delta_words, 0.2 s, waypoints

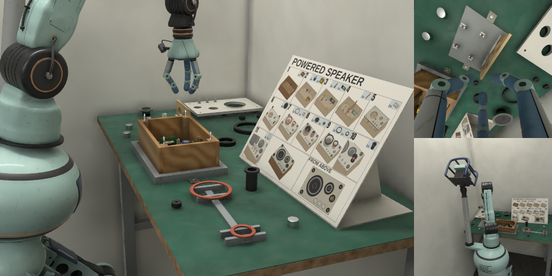R -67 347 1500, 2 100 -2, 94 -1 34, 37, tips 0 -26 147, 23 13 147, -23 13 147. Base. Camera 481, 0 32 95, 100 0 0

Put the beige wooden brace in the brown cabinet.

R left 5 down 17 away 35 tipaway 1 tipleft 1t500500499i500500500m500500500 B500500500
